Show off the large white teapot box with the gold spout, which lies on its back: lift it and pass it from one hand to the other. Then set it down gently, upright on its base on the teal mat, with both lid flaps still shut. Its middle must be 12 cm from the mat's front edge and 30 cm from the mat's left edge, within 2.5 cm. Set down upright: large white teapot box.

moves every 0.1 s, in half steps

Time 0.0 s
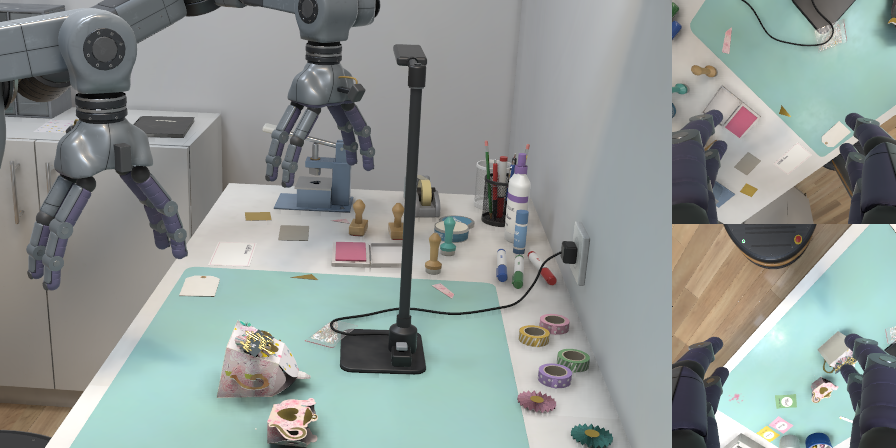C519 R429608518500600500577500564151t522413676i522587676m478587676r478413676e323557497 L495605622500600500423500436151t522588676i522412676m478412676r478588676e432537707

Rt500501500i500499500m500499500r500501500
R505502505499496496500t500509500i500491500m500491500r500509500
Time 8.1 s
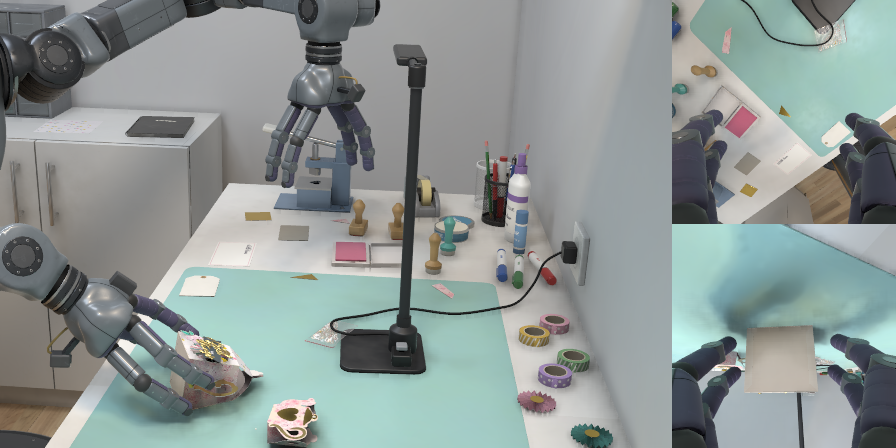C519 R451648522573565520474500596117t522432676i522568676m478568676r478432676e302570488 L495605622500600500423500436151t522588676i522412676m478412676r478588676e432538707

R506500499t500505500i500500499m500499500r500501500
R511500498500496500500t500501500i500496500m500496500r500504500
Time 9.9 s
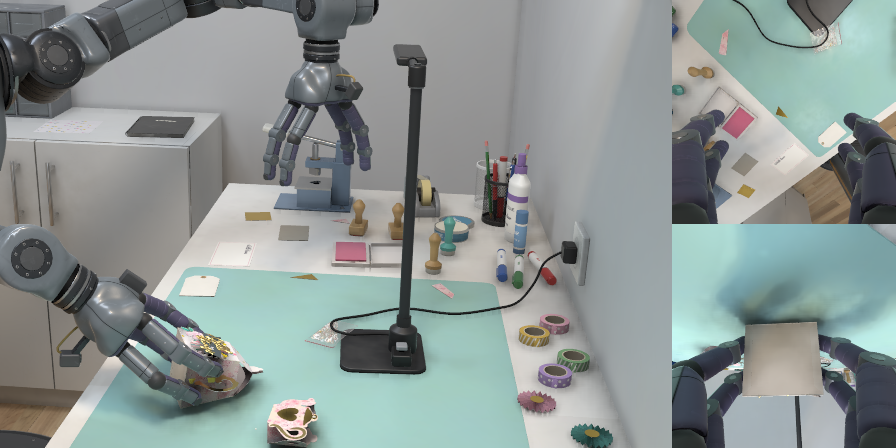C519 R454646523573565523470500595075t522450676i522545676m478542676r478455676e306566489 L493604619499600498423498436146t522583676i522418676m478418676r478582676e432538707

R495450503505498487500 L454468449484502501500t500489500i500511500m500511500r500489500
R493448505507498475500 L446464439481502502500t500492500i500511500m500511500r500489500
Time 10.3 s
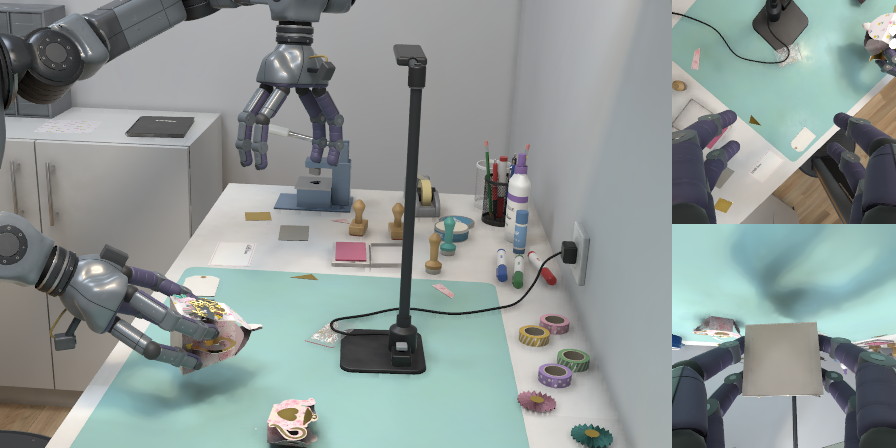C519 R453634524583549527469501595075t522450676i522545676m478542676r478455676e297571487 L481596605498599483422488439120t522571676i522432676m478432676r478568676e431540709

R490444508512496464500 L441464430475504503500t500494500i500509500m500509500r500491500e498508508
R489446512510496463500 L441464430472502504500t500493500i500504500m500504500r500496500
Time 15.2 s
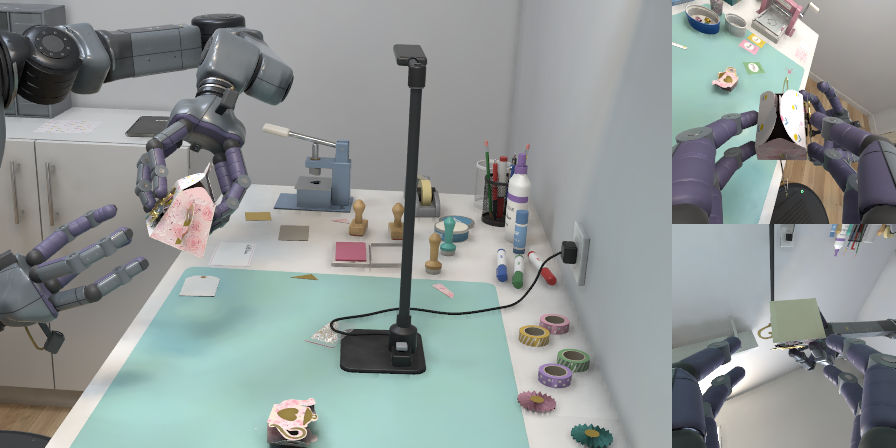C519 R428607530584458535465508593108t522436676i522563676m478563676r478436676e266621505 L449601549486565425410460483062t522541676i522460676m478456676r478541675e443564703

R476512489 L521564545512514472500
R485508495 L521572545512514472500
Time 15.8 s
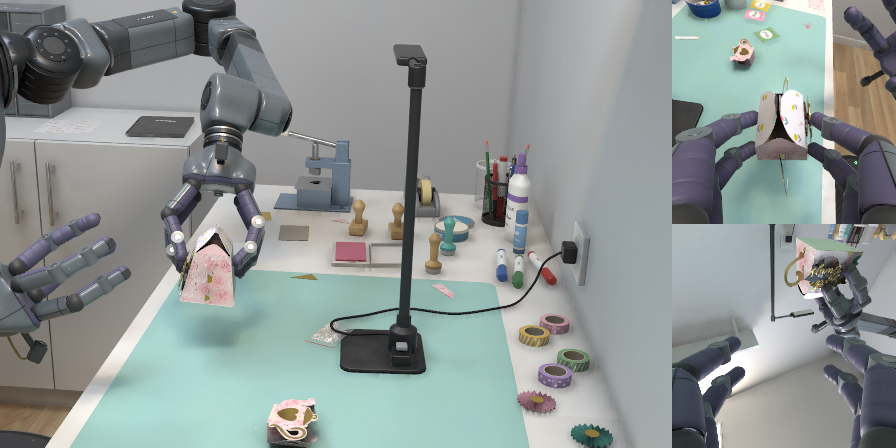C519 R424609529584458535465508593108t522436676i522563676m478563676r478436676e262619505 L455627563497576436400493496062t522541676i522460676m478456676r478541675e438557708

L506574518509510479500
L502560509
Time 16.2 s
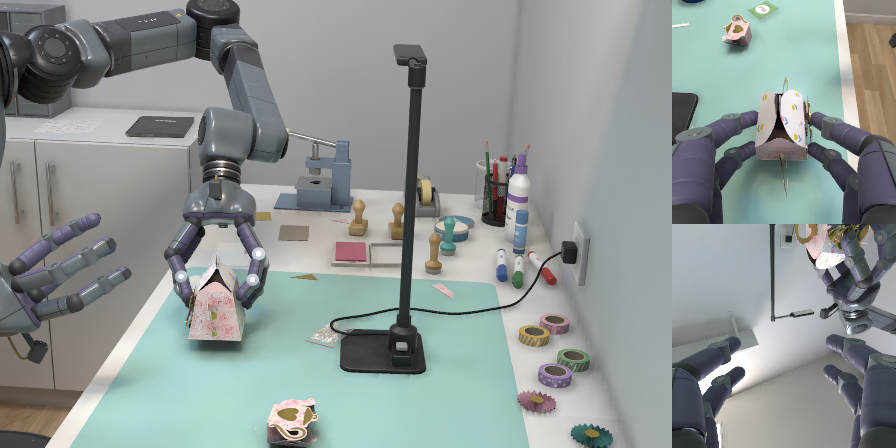C519 R424609529584458535465508593108t522436676i522563676m478563676r478436676e262620505 L456641565501579438400502500062t522541676i522460676m478456676r478541675e440559707

L500506500
hold
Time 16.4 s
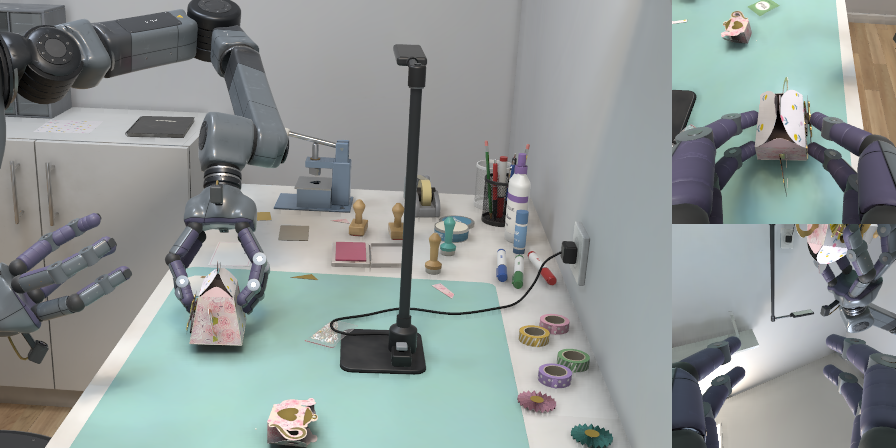C519 R424609529584458535465508593108t522436676i522563676m478563676r478436676e262620505 L457642565501579438400502500062t522541676i522460676m478456676r478541675e440559706

hold
hold
hold
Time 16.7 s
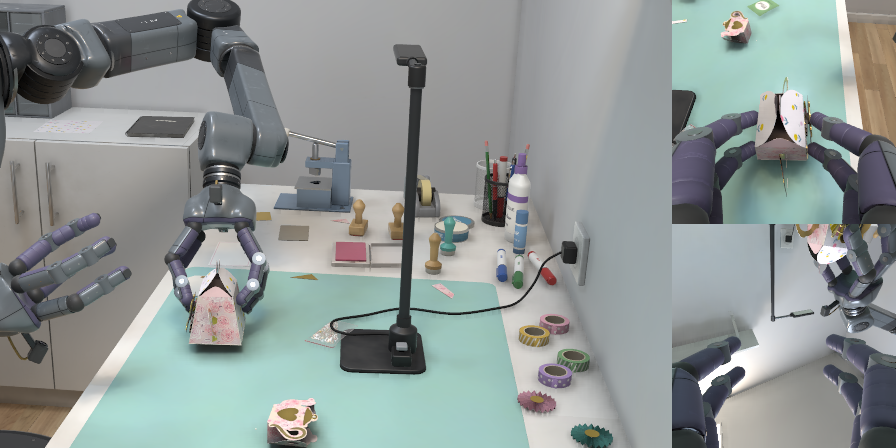C519 R424609529584458535465508593108t522436676i522563676m478563676r478436676e262620505 L457642565501579438400502500062t522541676i522460676m478456676r478541675e440559706

L502508500498500500500
L502516500496502499500
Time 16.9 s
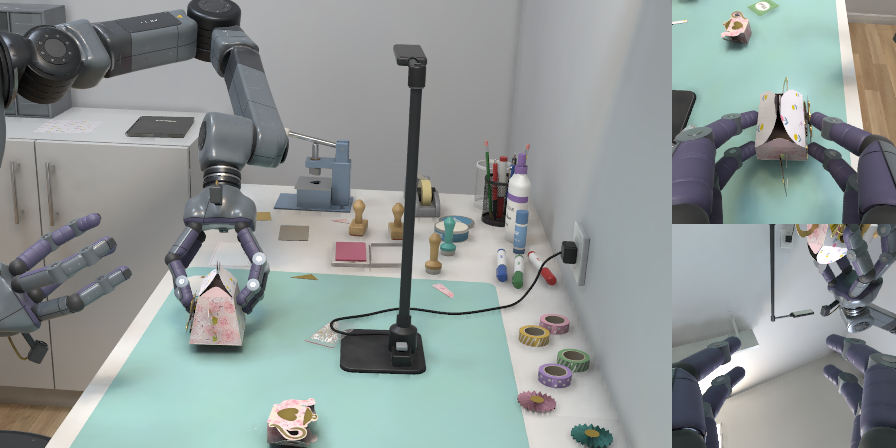C519 R424609529584458535465508593108t522436676i522563676m478563676r478436676e262620505 L457643565502578438400502500062t522541676i522460676m478456676r478541675e440559706

L502520500496502499500
L502518500
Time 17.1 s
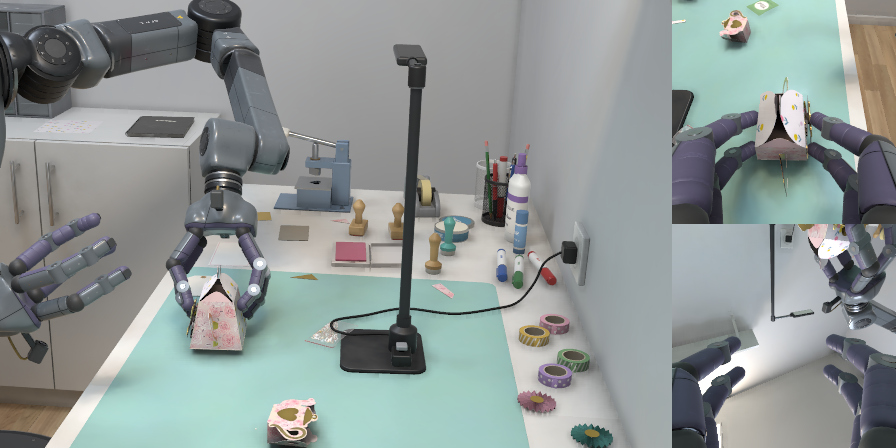C519 R424609529584458535465508593108t522436676i522563676m478563676r478436676e262620505 L457645565501578437400502501062t522541676i522460676m478456676r478541675e440560706

L500512500498500500500
L500508500
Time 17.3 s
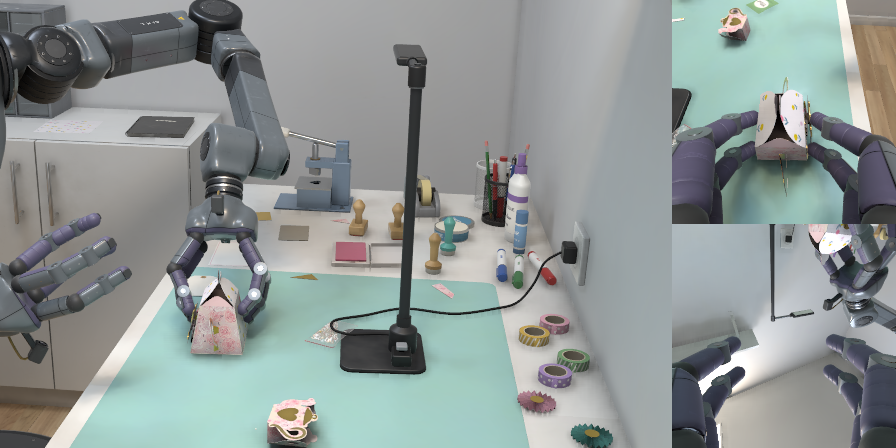C519 R424609529584458535465508593108t522436676i522563676m478563676r478436676e262620505 L457646565501577436400502501062t522541676i522460676m478456676r478541675e440560706

L500506500
L502506500
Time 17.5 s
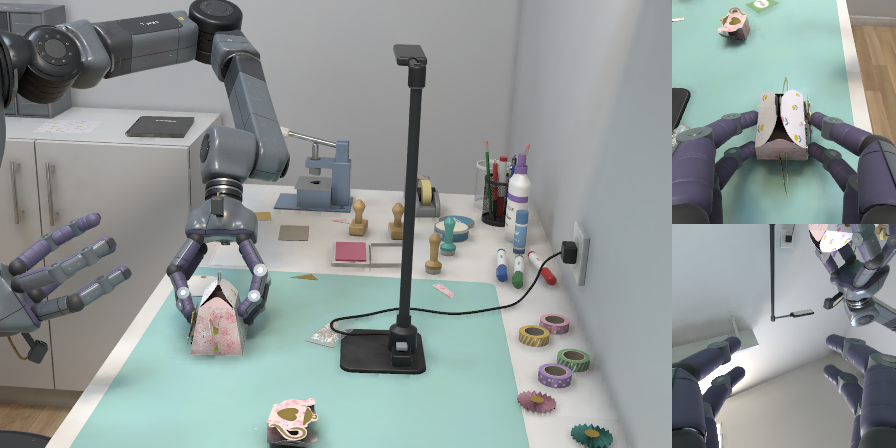C519 R424609529584458535465508593108t522436676i522563676m478563676r478436676e262620505 L457647565501577436400503501062t522541676i522461676m478457675r478542676e440560706

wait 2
Lt500497500m500504500r500496500
L500502500t500499500i500501500m500502500r500499500
L500500500t500501500i500499500m500499500r500501500
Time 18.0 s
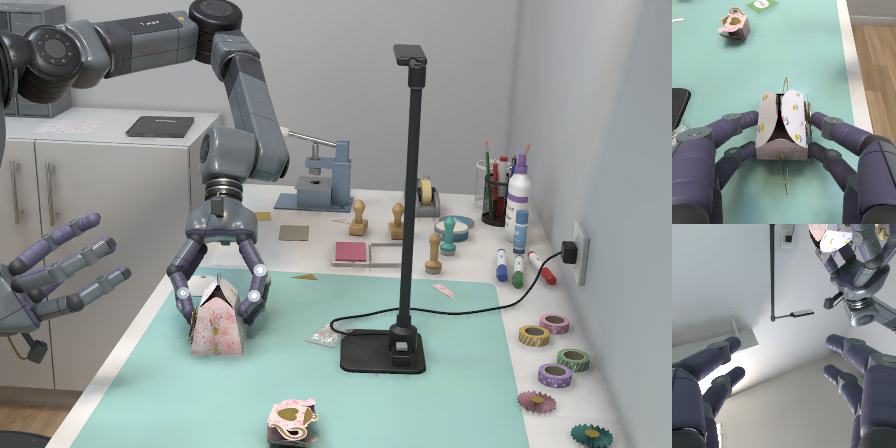C519 R424609529584458535465508593108t522436676i522563676m478563676r478436676e262620505 L457647565501577436400503501062t522542676i522460676m478456675r478542676e440560706

L500498500t500502500i500498500m500498500r500502500
L501494504t500503500i500497500m500497500r500503500
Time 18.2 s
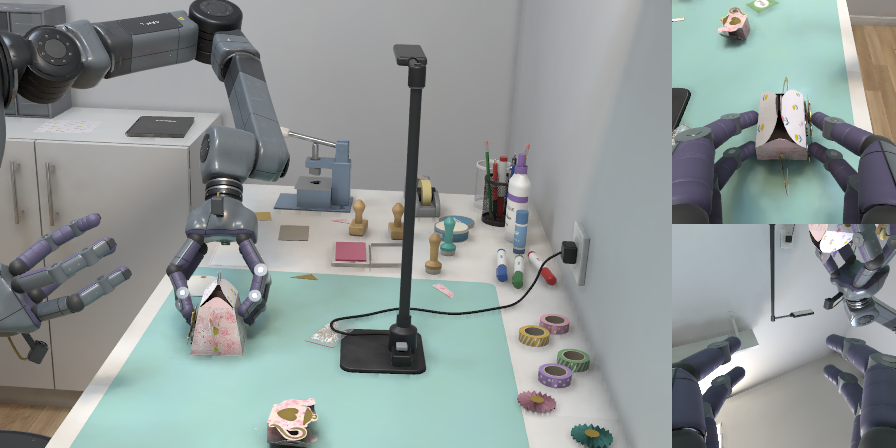C519 R424609529584458535465508593108t522436676i522563676m478563676r478436676e262620505 L457647565501577436400503501065t522543676i522459676m478455675r478544676e440560706

L500486508t500504500i500495500m500496500r500504500
L499472516t500511500i500486500m500488500r500512500
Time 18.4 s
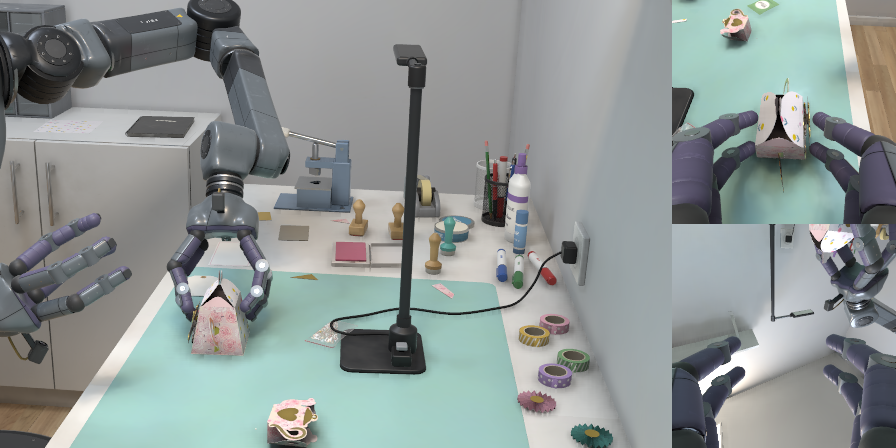C519 R424609529584458535465508593108t522436676i522563676m478563676r478436676e262620505 L457645567501577436400503501070t522546676i522456676m478453675r478546676e440559707

L497460524t500517500i500480500m500483500r500517500
L499444533m500487500
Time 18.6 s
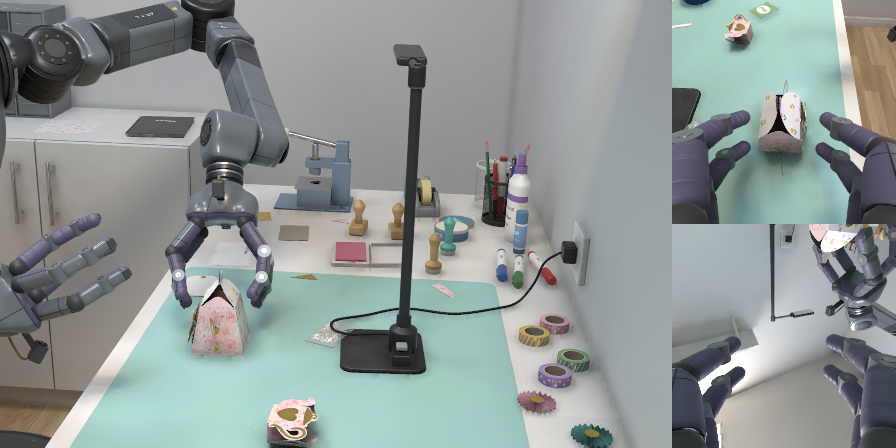C519 R424609529584458535465508593108t522436676i522563676m478563676r478436676e262620505 L457640570501577436400503501094t522557676i522444676m478442676r478557676e437555709

L500432539m500493500
L499428543e443460537
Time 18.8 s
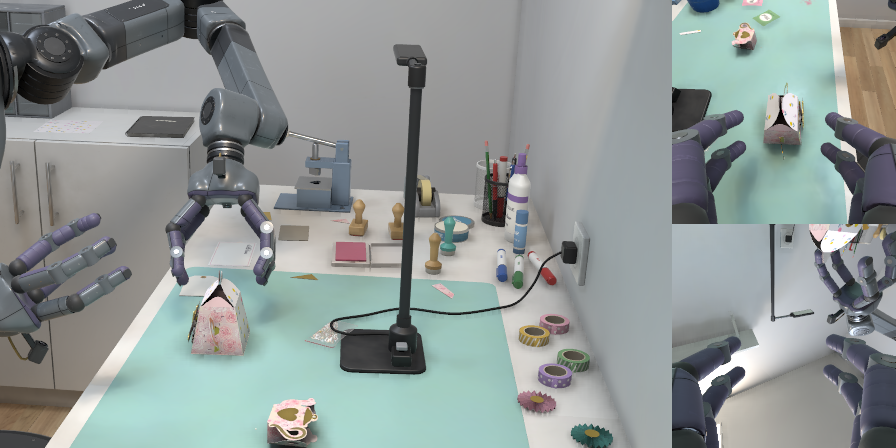C519 R424609529584458535465508593108t522436676i522563676m478563676r478436676e262620505 L457632574502577436400503501104t522562676i522438676m478439676r478561676e431549713

L497432540
L497446532
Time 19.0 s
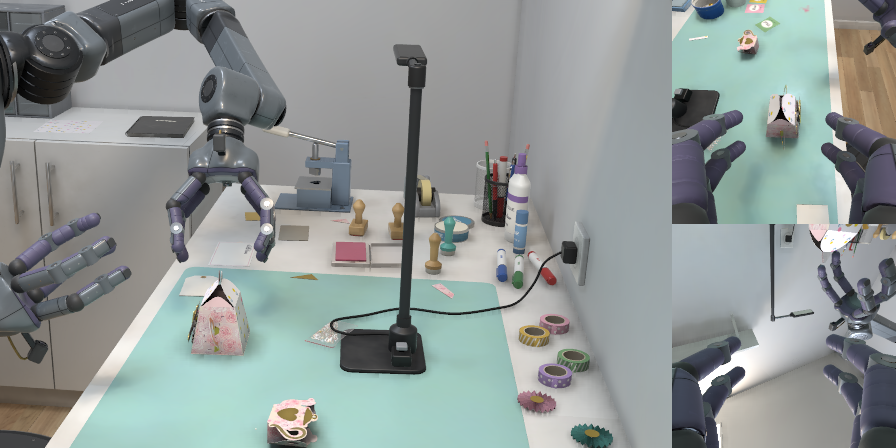C519 R424609529584458535465508593108t522436676i522563676m478563676r478436676e262619505 L457624579502577436400503501105t522562676i522438676m478438676r478562676e425545717

L499462522
L499476514
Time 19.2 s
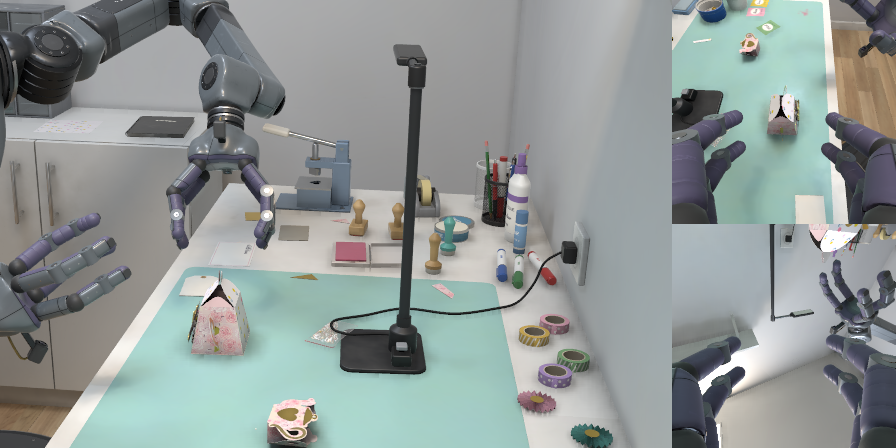C519 R424609529584458535465508593108t522436676i522563676m478563676r478436676e262619505 L457622581502577436400503501105t522562676i522438676m478438676r478562676e421543719

L500486508
hold
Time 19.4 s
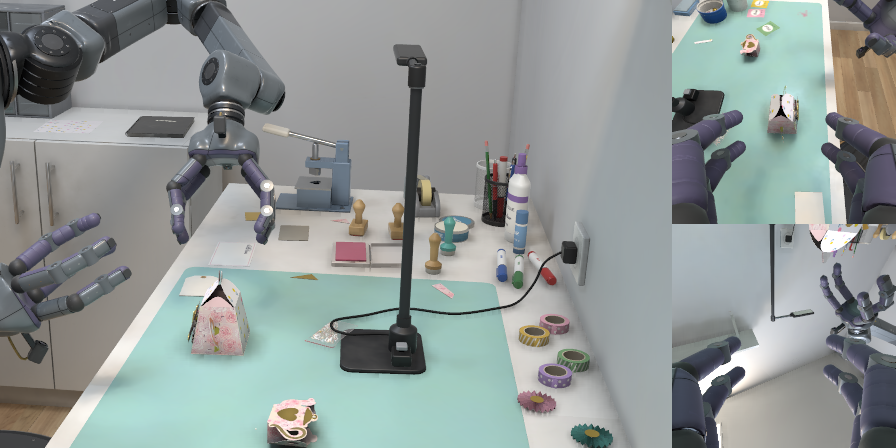C519 R424609529584458535465508593108t522436676i522563676m478563676r478436676e262619505 L457620582501577436400503501105t522562676i522438676m478438676r478562676e419543720

L502498500
hold
